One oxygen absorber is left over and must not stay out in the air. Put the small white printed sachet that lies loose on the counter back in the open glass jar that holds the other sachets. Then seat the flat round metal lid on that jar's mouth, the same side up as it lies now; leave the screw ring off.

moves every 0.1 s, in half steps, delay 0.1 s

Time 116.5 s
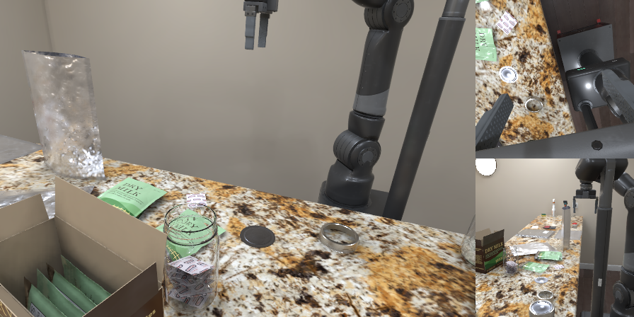C524 R512516466500600500532500595110e605487492

hold
R493510493500504500500
R481526481500512500494
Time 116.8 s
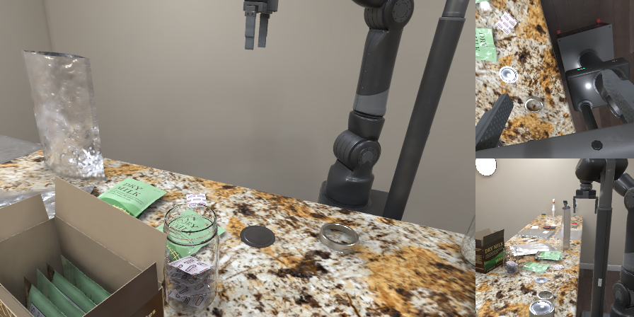C524 R512516466500600500533500595110e605487492

R467548465500520500500
R456566455500528500486
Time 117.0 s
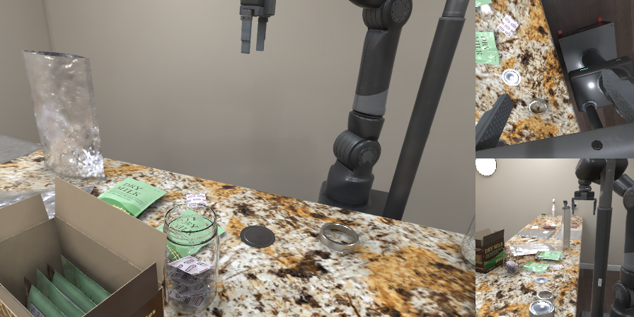C524 R510519463500600500537500593110e604487491

R450582452500532500500
R450588452500534500490
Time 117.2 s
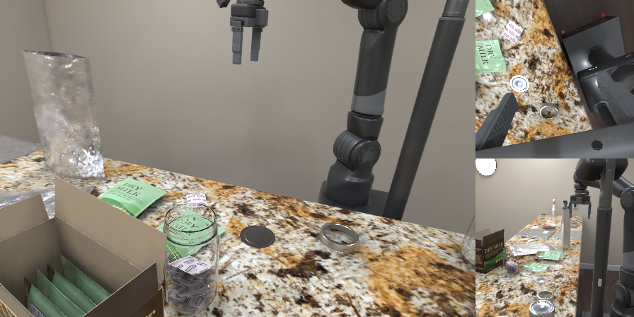C524 R505527459500600500547500588096e600488490

R456592455500536500500
R456594457500536502491
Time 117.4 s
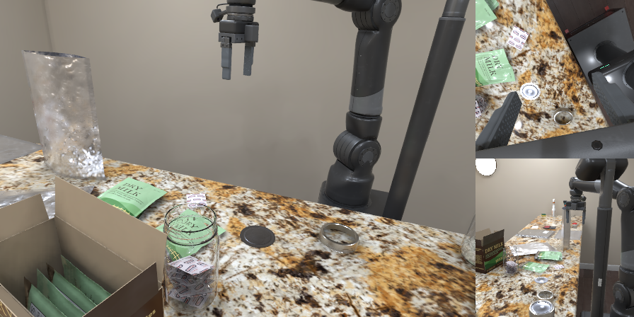C524 R500536454501600500557499582088e595488488

R459596460500534502500
R461596460500534502493
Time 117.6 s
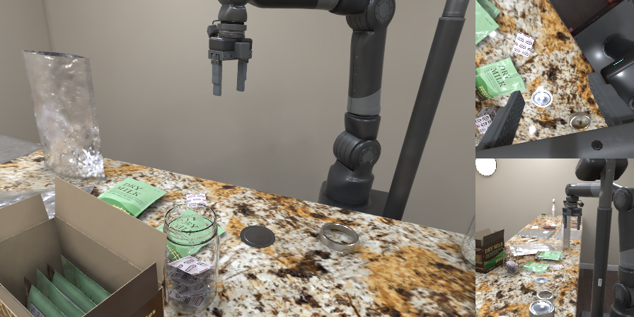C524 R496546450500600500567500574079e590489487

R463596464500534502500
R464598467500534500500
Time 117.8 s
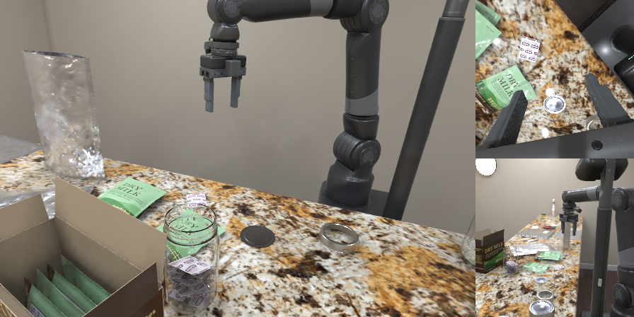C524 R492555446500600500575500566072e585489485

R466600469498534500500
R468602467498534500500
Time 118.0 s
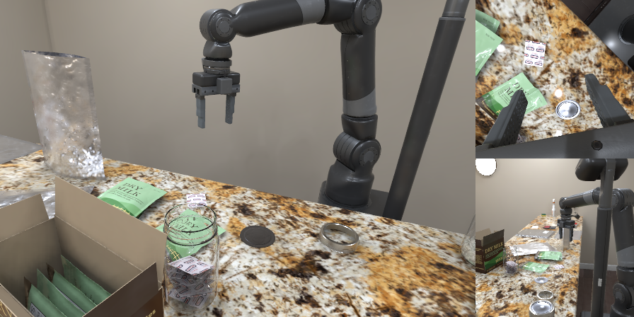C524 R488566443501600501583499556072e580491483

R472602470500534502500
R474604472500534502500
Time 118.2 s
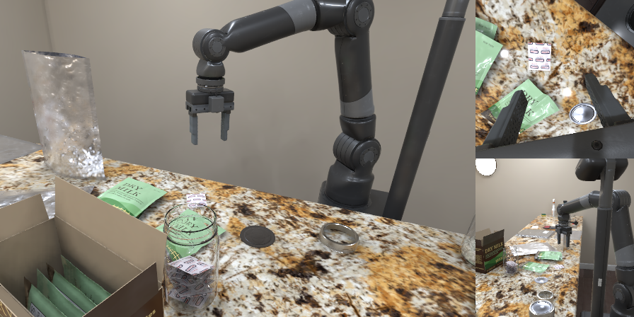C524 R484579439501600500590499543072e572493480

R475604476500534502500
R477604478500534500500
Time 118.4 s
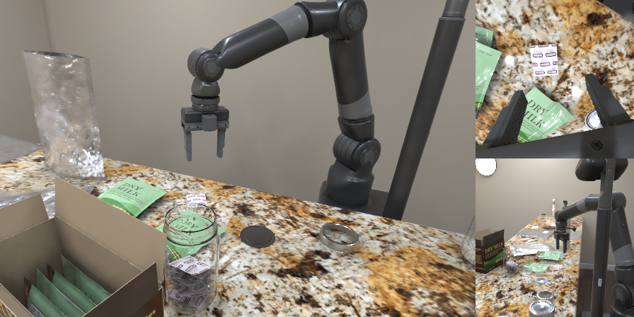C524 R482587437500600500594500535072e569494478

R482588483500526500500
R490566488500516502500
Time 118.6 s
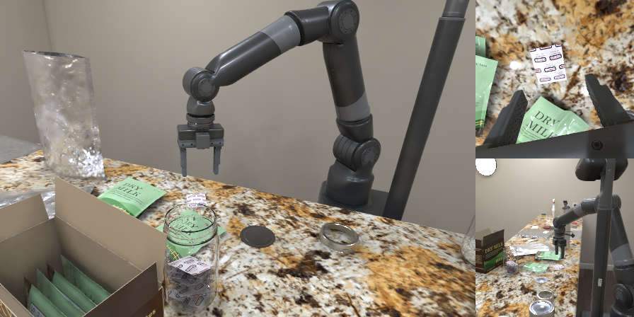C524 R480597435501600500597499523072e564497475

R495538493
R498516498
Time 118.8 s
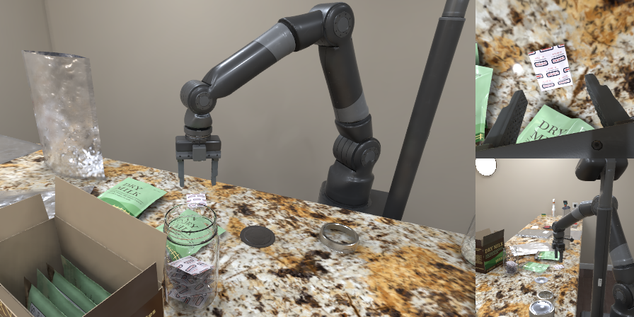C524 R479604434500600500598500519072e560499473

hold
hold
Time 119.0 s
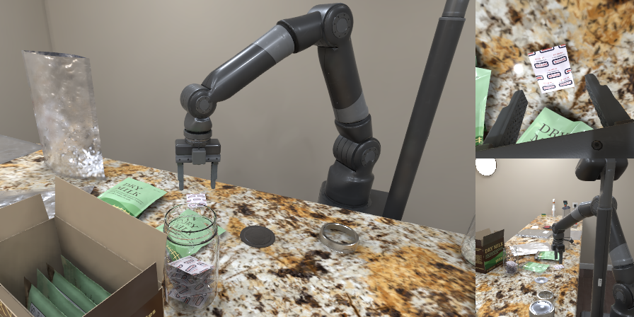C524 R479604434500600500598500519072e560500473

hold
R497518504
R497536508
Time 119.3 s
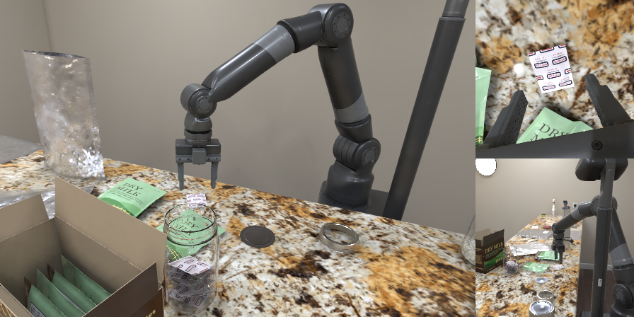C524 R479604434500600500598500519072e560500473

R497548510
R497544506500500500460
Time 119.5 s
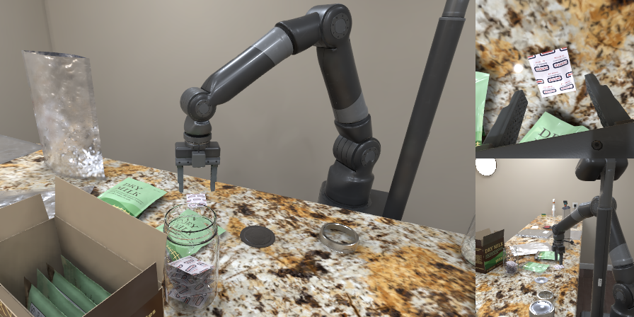C524 R478609435500600500598500519072e557501472

R497536504500500500460
R500524502500500500460
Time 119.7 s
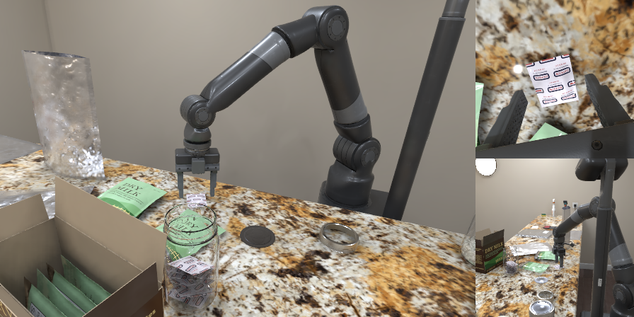C524 R478613435500600500598500519072e555502472

R500510500
R500504500500500500460
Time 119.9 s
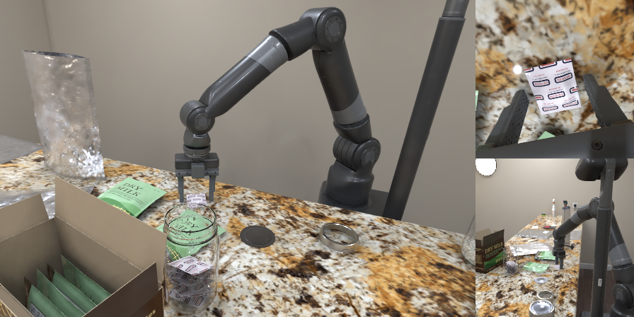C524 R478615436500600500598500519064e555502472

R500500500500500500460
R500500500500500500490
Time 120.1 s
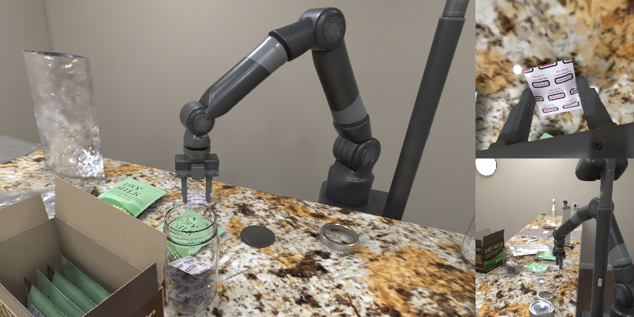C524 R478615436500600500598500519047e555502471

R500500500500500500490
R500502500500500500490
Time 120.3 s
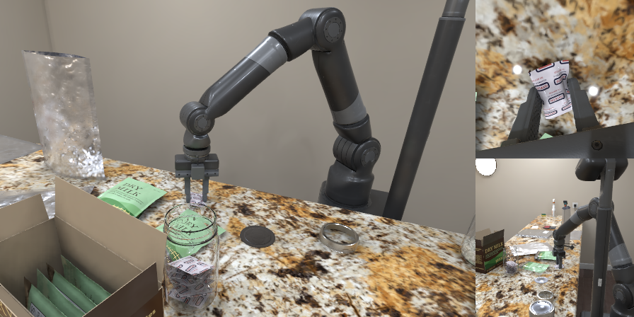C524 R478615436500600500598500519033e555502471

R500502500500500500490
R500500500500500500490
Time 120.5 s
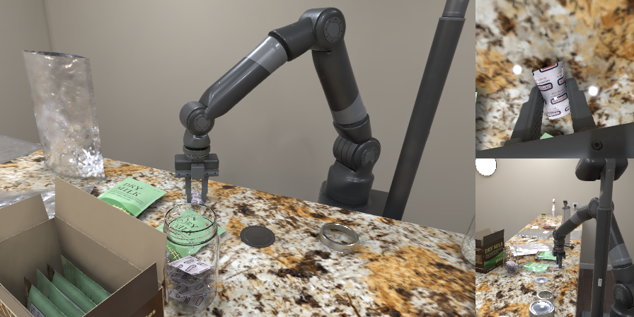C524 R478615436500600500598500519037e555502471

R500500500500500500490
R502500500500500500490
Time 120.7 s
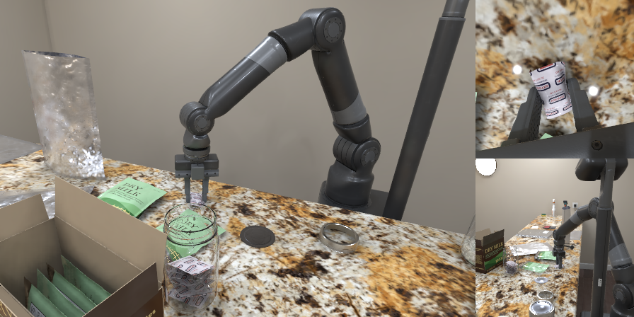C524 R478615436500600500598500519029e555502471

R500500500500500500490
R500500500500500500492
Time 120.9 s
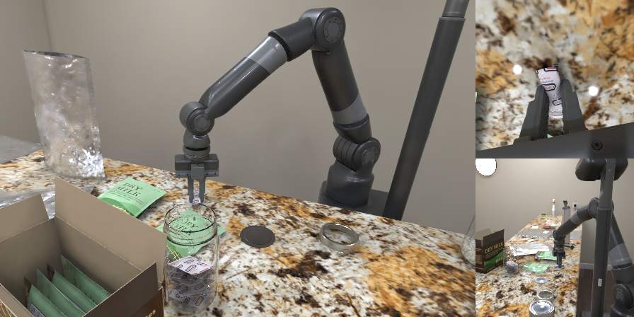C524 R478615436500600500598500519016e555502471

R500502500500500500490
R500500500500500500490
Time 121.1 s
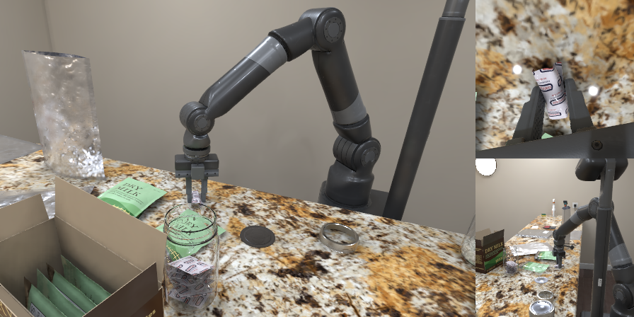C524 R478615436500600500598500519027e555502471

R500500500500500500490
R500500500500500500494
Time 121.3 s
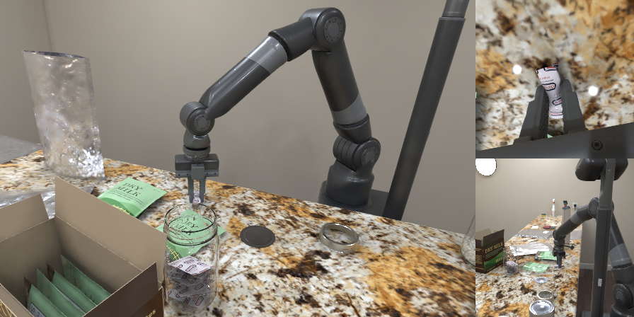C524 R478615436500600500598500519012e555502472

R500500500500500500492
R500500500500500500492
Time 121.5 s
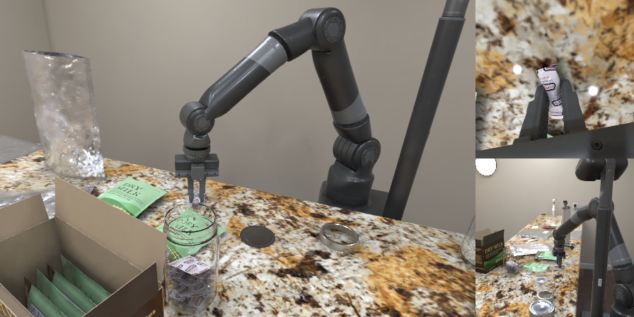C524 R478615436500600500598500519017e555502472

R500500500500500500492
R500500500500500500494
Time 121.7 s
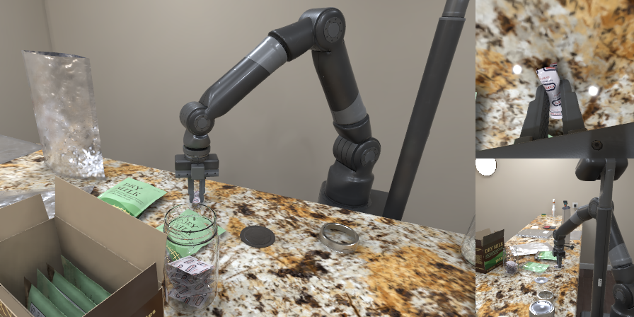C524 R478615436500600500598500519008e555502471

hold
hold
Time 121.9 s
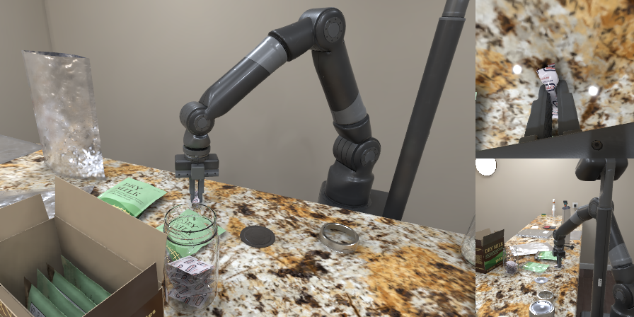C524 R478615436500600500598500519009e555502472

hold
hold
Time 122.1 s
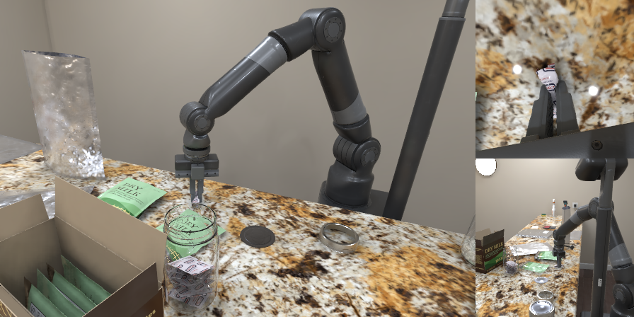C524 R478615436500600500598500519005e555502471

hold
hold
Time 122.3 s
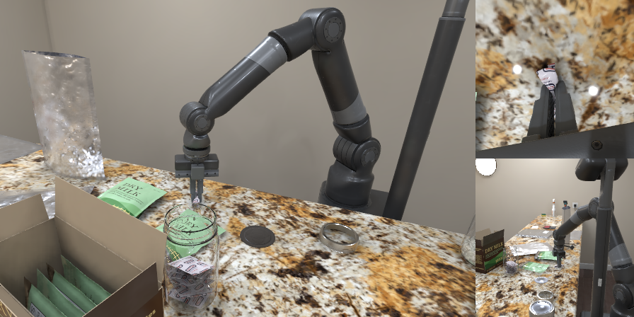C524 R478615436500600500598500519005e555502471

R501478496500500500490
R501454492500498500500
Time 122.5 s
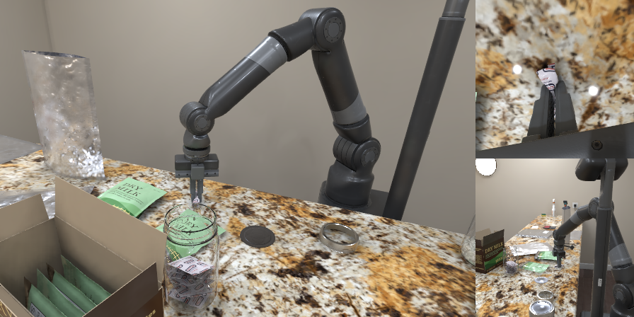C524 R478615436500600500598500519002e555502471

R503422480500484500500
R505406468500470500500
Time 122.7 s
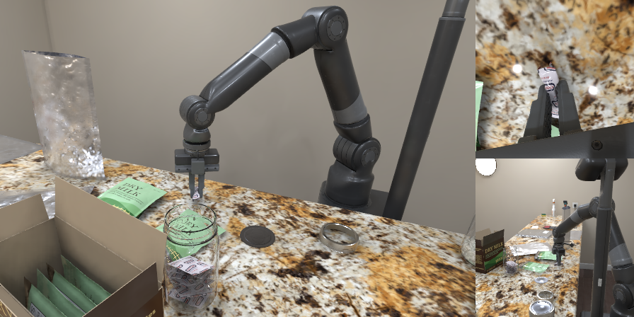C524 R478610435500600500598500520012e556501472

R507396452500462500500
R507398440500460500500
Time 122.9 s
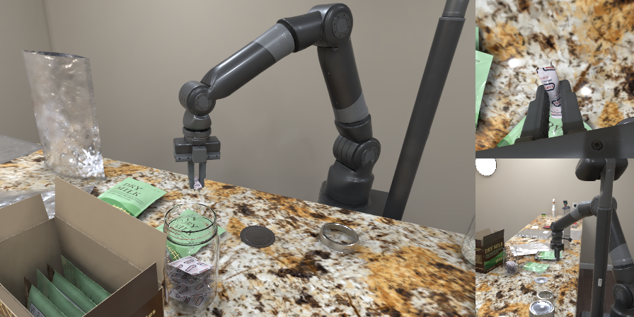C524 R479597429500600500594500535016e561499473

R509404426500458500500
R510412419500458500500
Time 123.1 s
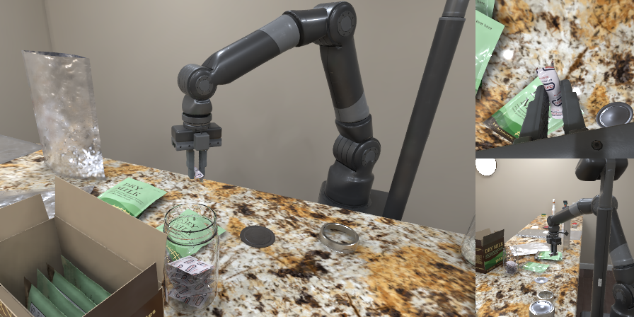C524 R479589424500600500589500545017e561499473

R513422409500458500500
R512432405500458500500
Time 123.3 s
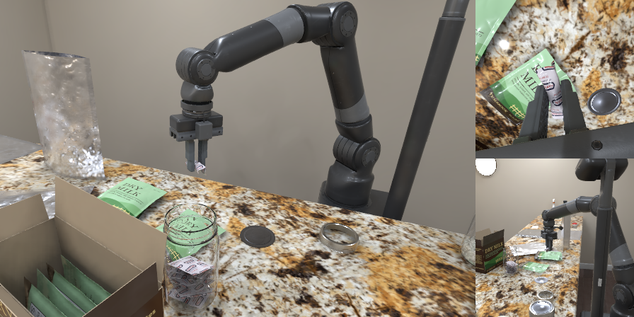C524 R480581416500600500581500558018e562499471

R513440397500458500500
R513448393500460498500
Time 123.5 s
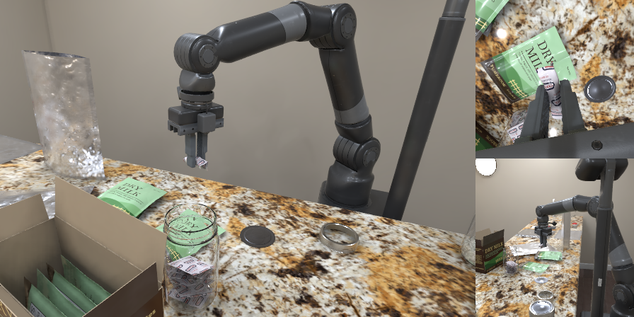C524 R481574406500600500572500569011e560500468

R516458389500460498500
R514466387500458500500
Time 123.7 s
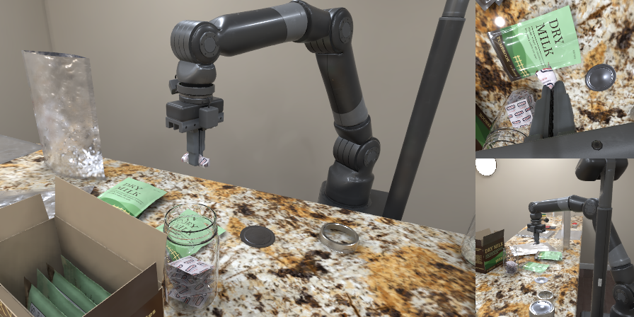C524 R482569395500600500561499579002e557503463

R515474383500458500500
R515482381500458500500
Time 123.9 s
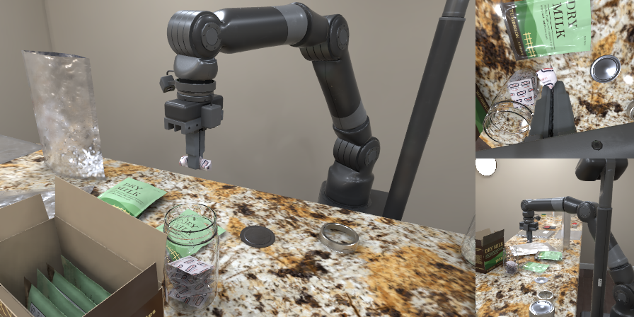C524 R484565380500600501546499589002e552510453

R515492381498460500500
R514500387498462502500
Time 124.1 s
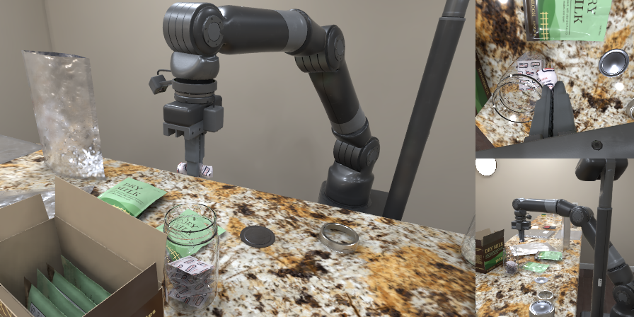C524 R485564371501600501536499593002e550513449

R511506407498472500500
R508508432500482500500
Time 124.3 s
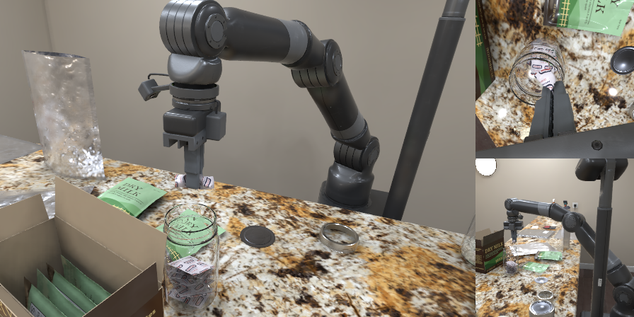C524 R486564360500600500524500597002e548521440

R503506464
hold
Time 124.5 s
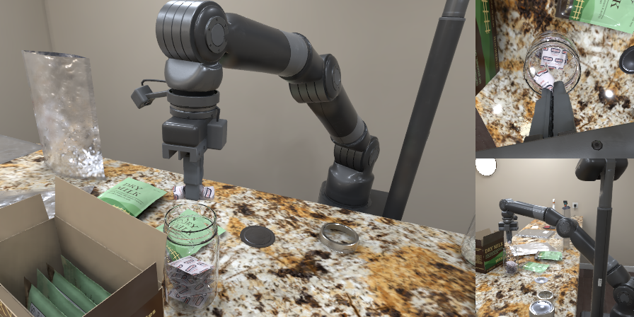C524 R486565354500600500520499598002e546529432

hold
hold
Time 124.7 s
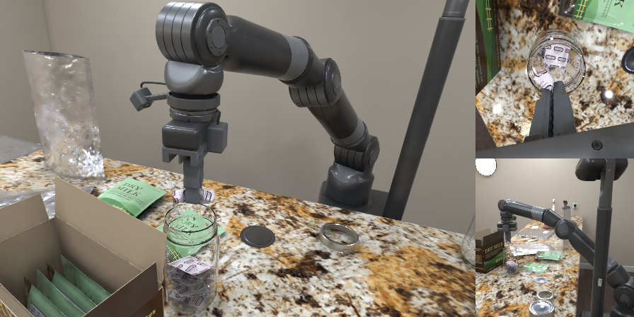C524 R486565354500600500520500598002e546531430

hold
hold
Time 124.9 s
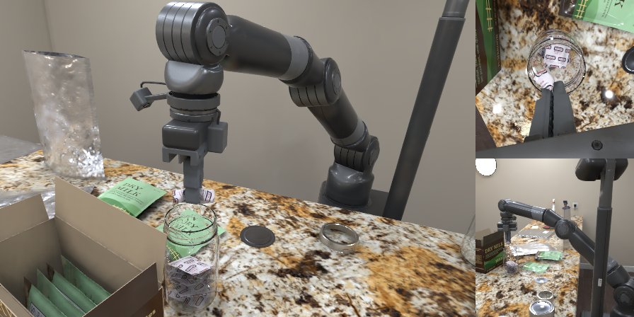C524 R486565354500600500520500598002e546531430

hold
hold
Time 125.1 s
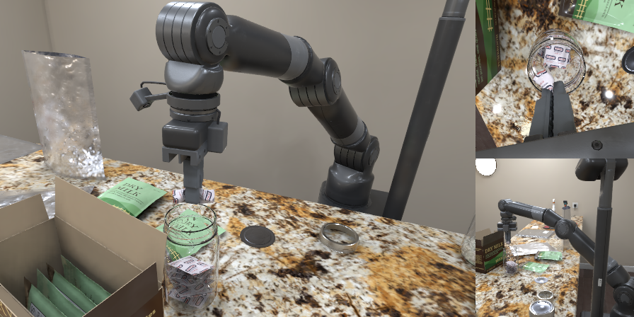C524 R486565354500600500520500598002e546530431

hold
hold
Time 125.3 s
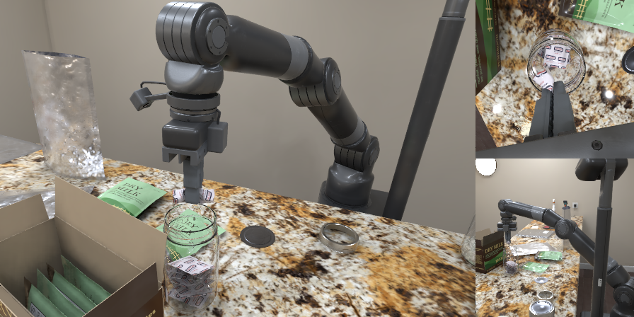C524 R486565354500600500520500598002e546530431

hold
hold
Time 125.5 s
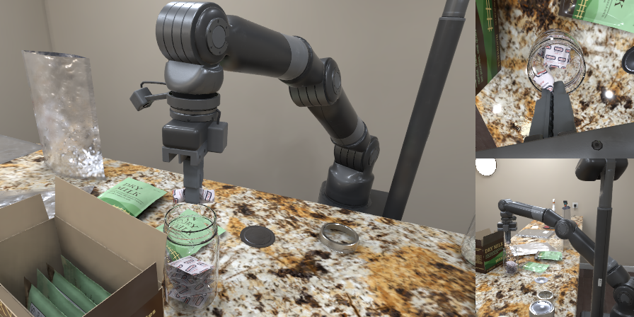C524 R486565354500600500520500598002e546530431

hold
hold
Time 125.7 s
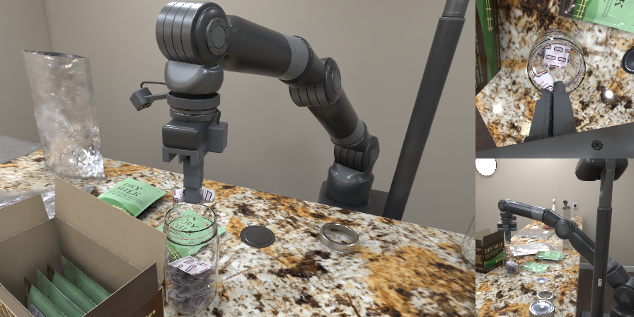C524 R486565354500600500520500598002e546530431

hold
hold
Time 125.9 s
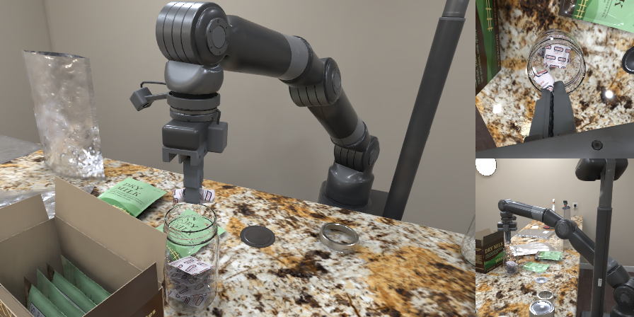C524 R486565354500600500520500598002e546530431

hold
hold
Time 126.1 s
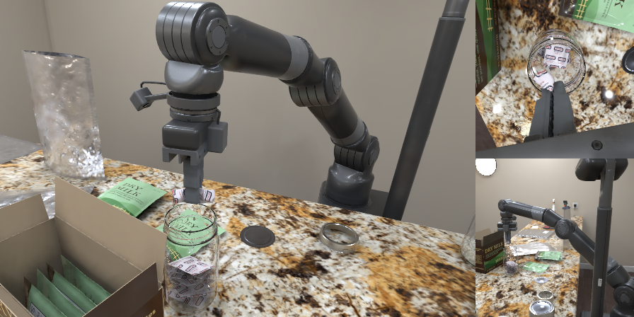C524 R486565354500600500520500598002e546530431

hold
hold
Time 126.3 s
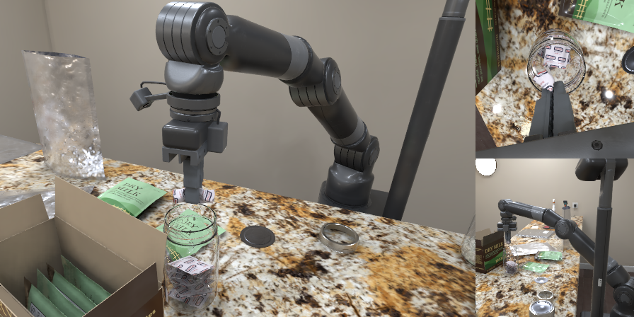C524 R486565354500600500520500598002e546530431

hold
R495516505
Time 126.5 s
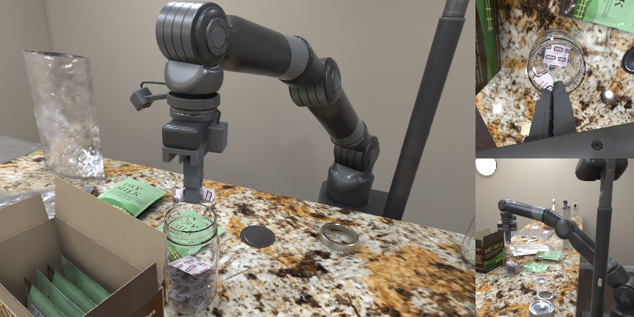C524 R486565354500600500520500598002e546530431

R490534511
R491548509
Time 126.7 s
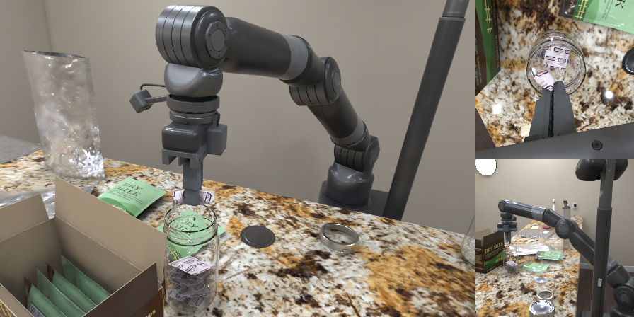C524 R486567354500600500520500598002e546530431

R495556503
R500568500
